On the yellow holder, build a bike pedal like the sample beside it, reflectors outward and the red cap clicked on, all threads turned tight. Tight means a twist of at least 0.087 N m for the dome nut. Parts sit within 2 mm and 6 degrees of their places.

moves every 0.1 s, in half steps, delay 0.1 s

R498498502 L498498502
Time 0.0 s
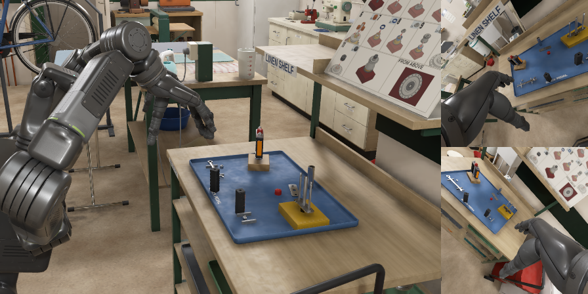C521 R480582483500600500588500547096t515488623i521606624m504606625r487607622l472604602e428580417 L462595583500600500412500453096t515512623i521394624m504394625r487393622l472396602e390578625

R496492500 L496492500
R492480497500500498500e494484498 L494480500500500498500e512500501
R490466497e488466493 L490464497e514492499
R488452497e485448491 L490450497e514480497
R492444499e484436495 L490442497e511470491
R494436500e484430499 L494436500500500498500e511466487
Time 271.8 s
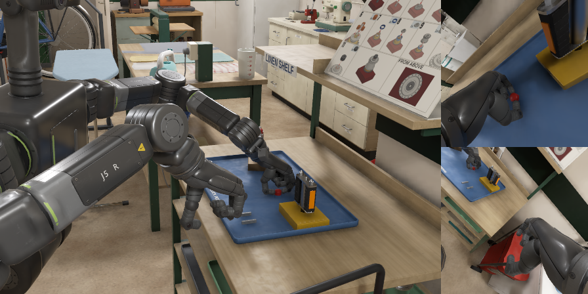C521 R499603429500600500587500550032t516515609i515580610m506543574r490540566l478539559e428575360 L545658568500600500404500473008t518471607i518438608m506457574r490460566l479461560e462589611

Lt500495497i501505497m500500497r500500497l500500497
Lt500493497i501507497l501500497
L498494500m500500497r500500497
L498488500t501493498i502508497m500500497r500500497l501499498
L498482500i501508497m500500497l501500498
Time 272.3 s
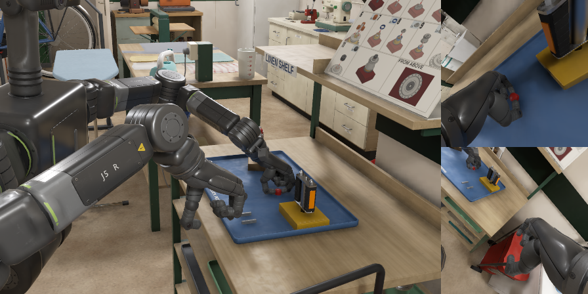C521 R499603429500600500587500550032t516515609i515580610m506543574r490540566l478539559e428575360 L544658568500600500404500473006t517469606i518439607m506456571r490460563l479461557e462589611

L498480500m500500497r500500497l500500498
L500470496m500500497r500500497l500500498
L503454486
L508434471m500500497r500499497l500499498
L513416455
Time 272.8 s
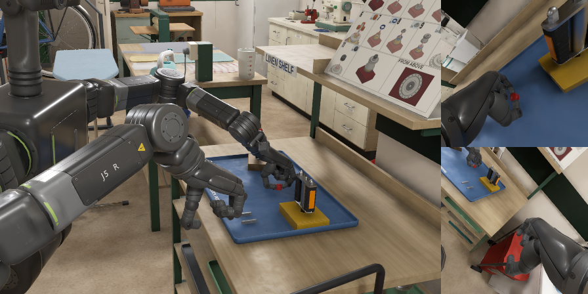C521 R499603429500600500587500550032t516515609i515580610m506543574r490540566l478539559e428575360 L545652567500600500404500473006t518469606i518439608m506456567r490460559l479460554e461587611

L516404443m500500497l500499498e532462472
L519396437e537458467
L521400433m500499498r499499499l500499499e543458455
L524406423e548462445
L526422414e553464434
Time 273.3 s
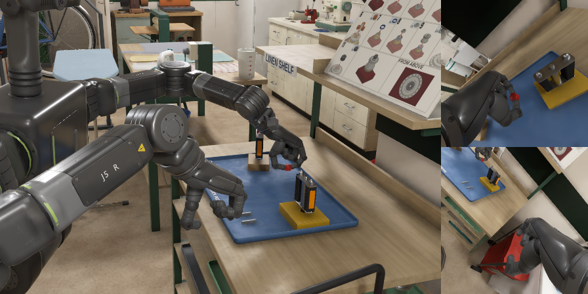C521 R499603429500600500587501550032t516515609i515580610m506543574r490540566l478539559e428575360 L549631554500600500404500473006t518469606i518439608m506456563r490459557l478459551e469580604

L529442404r500498499e553470426
L527468410
L521492425
L513518453
L505536480
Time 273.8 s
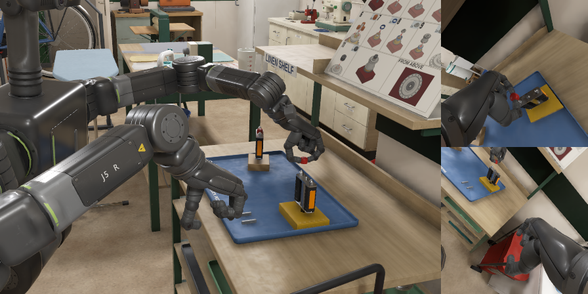C521 R499603429500600500587500550032t516515609i515580610m506543574r490540566l478539559e428575360 L556619533500600500404500473006t518469606i518439608m506455563r490457556l478458551e480574588

L500538498
hold
L498506502
hold
hold
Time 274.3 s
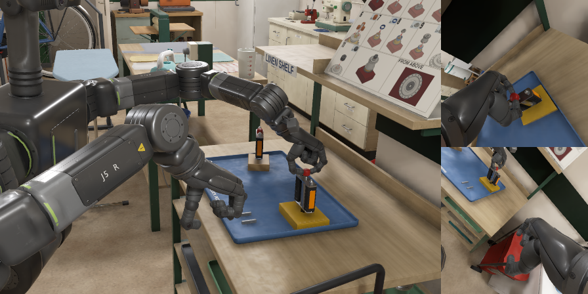C521 R499603429500600500587500550032t516515609i515580610m506543574r490540566l478539559e428575360 L557625531500600500404500473006t518469606i518439608m506455563r490457556l478458551e482577586

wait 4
L498498504
hold
hold
hold
L500500502498500502500
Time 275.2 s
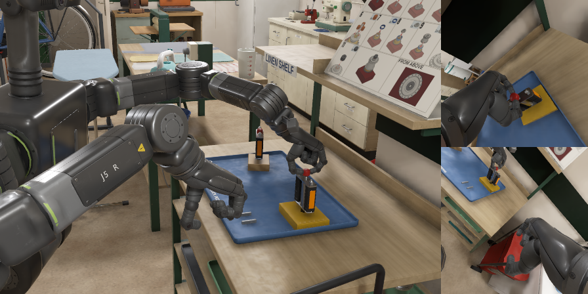C521 R499603429500600500587500550032t516515609i515580610m506543574r490540566l478539559e428575360 L556625531500600500404500473006t518469606i518439608m506455563r490457556l478458551e482577586

L500504504496500504500i502509495
L500506504
L500506502
L498506500
L498506500
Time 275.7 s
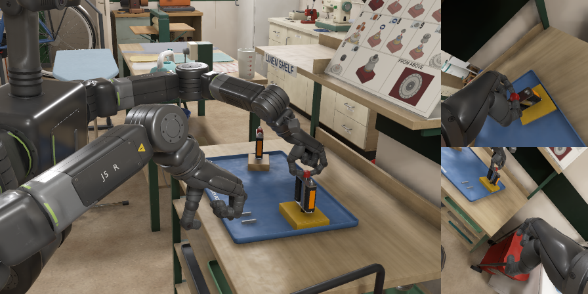C521 R499603429500600500587500550032t516515609i515580610m506543574r490540566l478539559e428575360 L557627531498600498404498473006t518469606i518439608m506455563r490457556l478458551e482578586

L498508502
L498506502
L498504502
hold
hold
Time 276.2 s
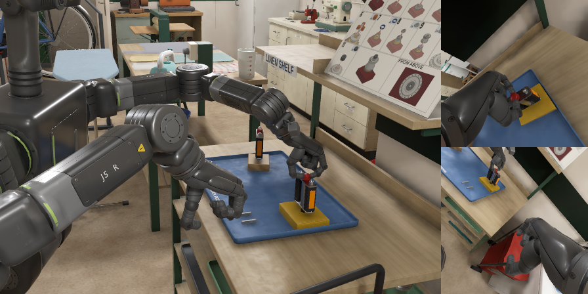C521 R499603429500600500587500550032t516515609i515580610m506543574r490540566l478539559e428575360 L557629531498600498404498473006t518469606i518439608m506455563r490457556l478458551e482579586

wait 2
Lt500497499i501505498
Lt500499500i500501500
Lt500501500i500499500
Lt500502500i500498500
Lt500503500i500498500
Lt500503500i500497500
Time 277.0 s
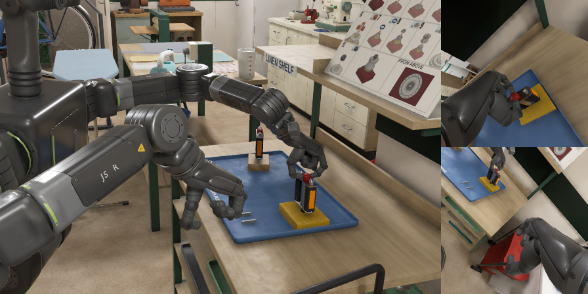C521 R499603429500600500587500550032t516515609i515580610m506543574r490540566l478539559e428575360 L557629531498600498404498473009t519470607i518437608m506455563r490457556l478458551e482579586

Lt499504500i499497500
Lt499502500i499497500m500501504r500502504l501502502
Lt499500500m500502507l501502503
Lm500501509r500502507l500502505
Lr500500504
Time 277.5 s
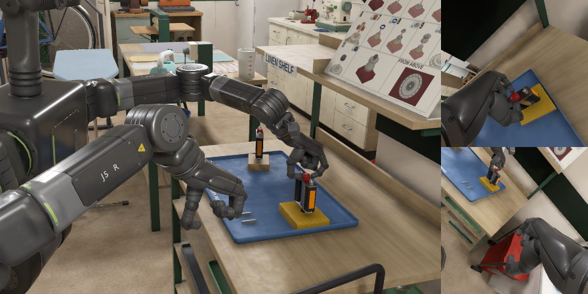C521 R499603429500600500587500550032t516515609i515580610m506543574r490540566l478539559e428575360 L557629531498600498404498473014t518474607i517433608m506457566r490459558l479460553e482579586

Lm500499505r500500504
L498492502r500500502l501500502
L498484502r500500502
L498474502500500498500r500500502l501500502
L500472500502500496500l500500502
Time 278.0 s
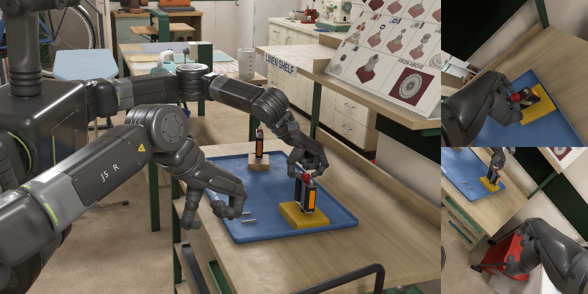C521 R499603429500600500587500550032t516515609i515580610m506543574r490540566l478539559e428575360 L557628531498600498404498473013t517473607i517433608m506456574r490459564l479461557e482578586

L500476500r500501501
L500486500502500498500r500501501
hold
L498498502
hold
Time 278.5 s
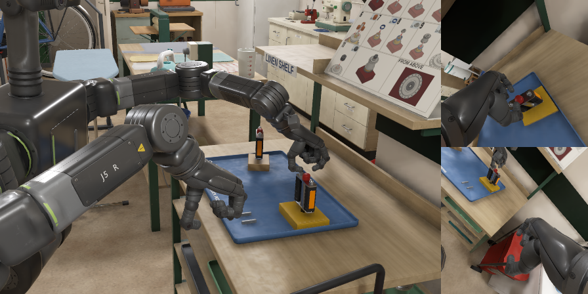C521 R499603429500600500587500550032t516515609i515580610m506543574r490540566l478539559e428575360 L557624531500600500404500473013t517473607i517433608m506456574r490460566l478461559e482577586

hold
Lt500495500i501505500
L498498502502502500500
L498500500i500506500
Li500506500
L498502500i500506500
Lt500499500i501506500
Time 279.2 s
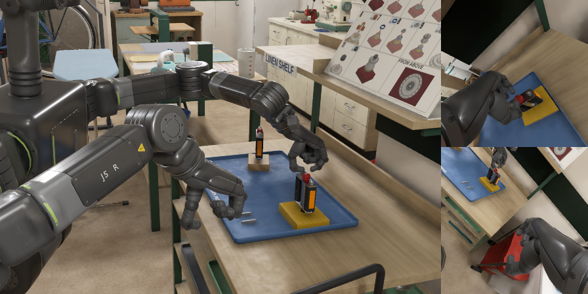C521 R499603429500600500587500550032t516515609i515580610m506543574r490540566l478539559e428575360 L557624531500600501404500473005t517468607i518439608m506456574r490460566l479461559e482577586

Lt500497499i501506499
L498500502t500496499i501506499
Lt500496499
L498502502t500497500i500503500
L498506502t500497500
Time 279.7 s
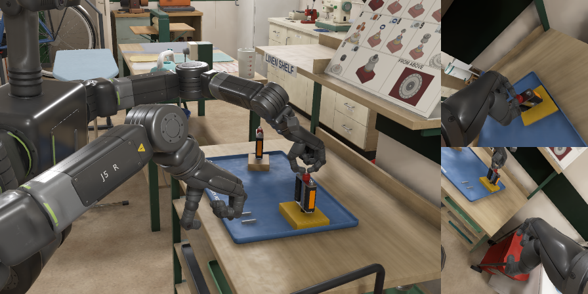C521 R499603429500600500587500550032t516515609i515580610m506543574r490540566l478539559e428575360 L557625531500600501404500473000t517464606i519448608m506456574r490460566l479461559e482577586

L498510502t500497500e500498500
L498512502t500496500
L498518502t500496500
L498522502t500496500
L498528502
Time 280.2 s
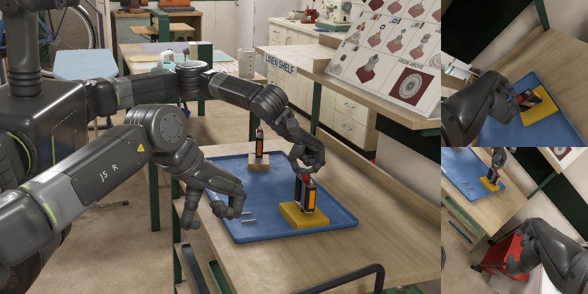C521 R498603429500600500587500550032t516515609i515580610m506543574r490540566l478539559e428575360 L557625531501600500404501473000t517461606i519449607m506456574r490460566l479461559e482577586

L498528502t500499500i500501500
Lt501494497i501507497m500500498r500500498l500500498
Lt502488493i502512493m500500497r500500497l501500497
Lt503487493i503513493m500500497
Lm500500497r500500497l501499497
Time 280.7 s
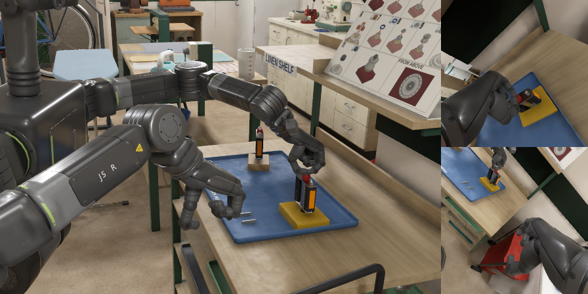C521 R498603429500600500587500550032t516515609i515580610m506543574r490540566l478539559e428575360 L557626531501600500404501474000t517460604i520449605m506456572r490460564l479461558e482577586

Lm500500497r500500497
Lm500500497l500500498
L498528506m500500497r500500497l500500498
L498534506m500500497l500500498
L498540506m500500497r500499497l500499498
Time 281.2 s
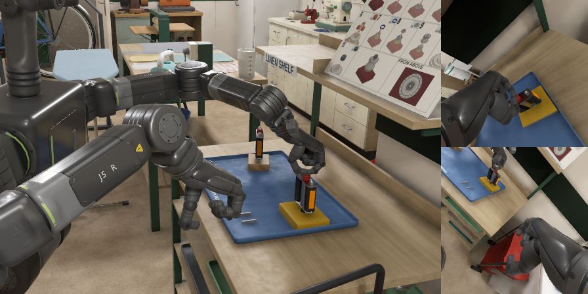C521 R498603429500600500587500550032t516515609i515580610m506543574r490540566l478539559e428575360 L557626531502600500404501474000t517460604i520449605m506456567r490460560l479460554e482577586

L497544508m500500497l500499498
L497546508m500500497
Li502512494m500499498r499499499l500499499
Lr499499499l500499499
hold
Lr500499499
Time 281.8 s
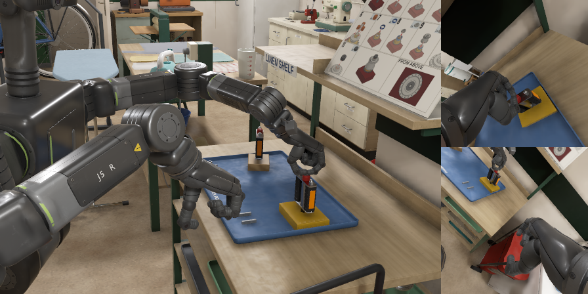C521 R498603429500600500587500550032t516515609i515580610m506543574r490540566l478539559e428575360 L557626531502600499404502474000t517460603i520449604m506455563r490459557l478458551e482578586

hold
Lr500498499
L498542506i502511495
L498532506t501492498i500505498m500501502r500500502l500501501
L498520506t500504502i498493502m500500506r500501504l501501503
L497506508t500512504i498485503m500501509r500504507l501503506
L497494508t500514505i497483504m500501505r500502507l501502507
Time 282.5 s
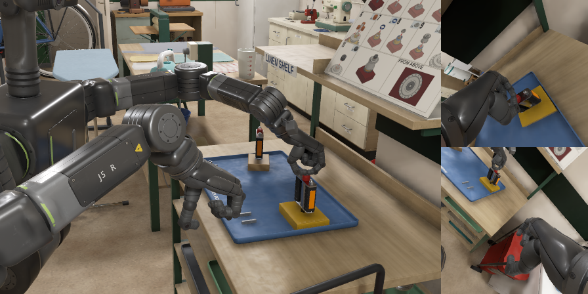C521 R498603429500600500587500550032t516515609i515580610m506543574r490540566l478539559e428575360 L557626530501600500404501474000t517460603i520449604m507456565r490458558l478459552e482578586

L498484506t500516506i498483504m500500502
L498478502t500513503i499494501m500500502r500499503
L496480500t500503500i500499500m500500504r500500502l500500501
Lt500498499i500503500l500500501
Lt500496499
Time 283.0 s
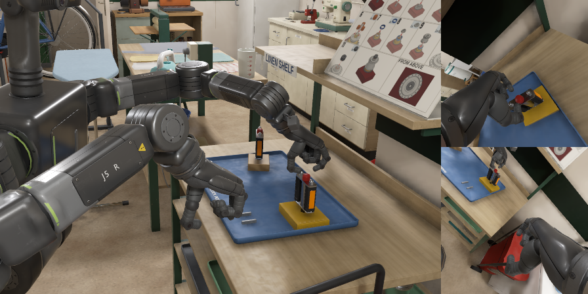C521 R499603429500600500587500550032t516515609i515580610m506543574r490540566l478539559e428575360 L557624531500600500404500473018t517477608i517431608m507456572r490459565l479461559e482576586

L500498502
Lt500499499
hold
hold
hold
L484484497t500503500i500497499
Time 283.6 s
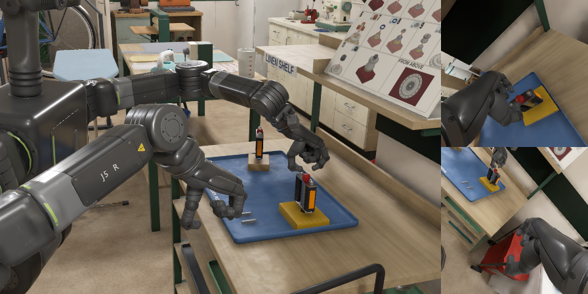C521 R499603429500600500587500550032t516515609i515580610m506543574r490540566l478539559e428575360 L557623531500600501404500473013t517473606i517433608m507457574r490460566l479461560e482576586

L467468492t499508501i499491500e491480511
L437456483t498512502i498488501e484472521
L411454478e484474521
L398454473e485474519
L396454472e487474513
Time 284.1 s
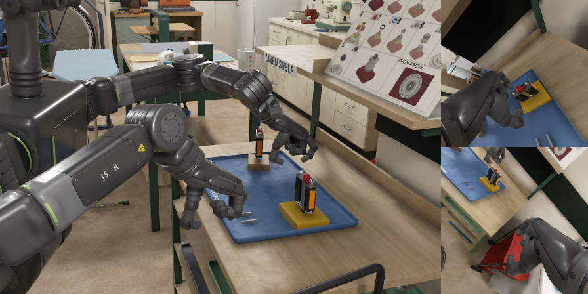C521 R499603429500600500587500550032t516515609i515580610m506543574r490540566l478539559e428575360 L544616528500600500404500474030t516485608i516421609m507457574r490460566l479461560e480572589

L411462478e489478511
L431470483e494482506
L461482491
hold
hold
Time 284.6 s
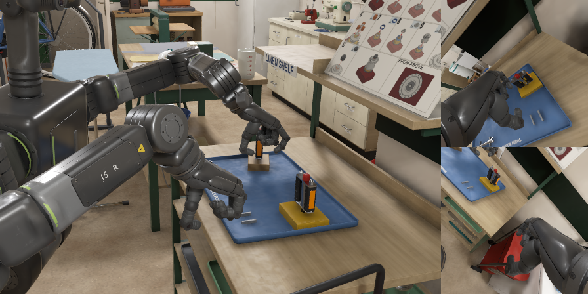C521 R499603429500600500587500550032t516515609i515580610m506543574r490540566l478539559e428575360 L528609523500600500404500473032t515485608i516421609m507457574r490460566l479461560e477567591

hold
hold
hold
hold
hold
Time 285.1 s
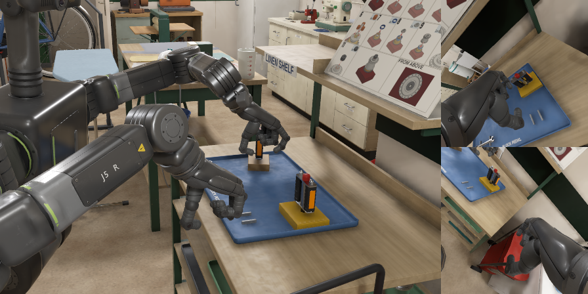C521 R499603429500600500587500550032t516515609i515580610m506543574r490540566l478539559e428575360 L528609523500600500404500473032t515485608i516421609m507457574r490460566l479461560e477567591

hold
hold
hold
hold
hold
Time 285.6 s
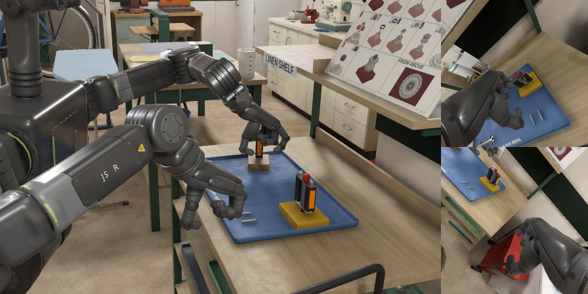C521 R499603429500600500587500550032t516515609i515580610m506543574r490540566l478539559e428575360 L528609523500600501404500473032t515485608i516421609m507457574r490460566l479461560e477567591

done
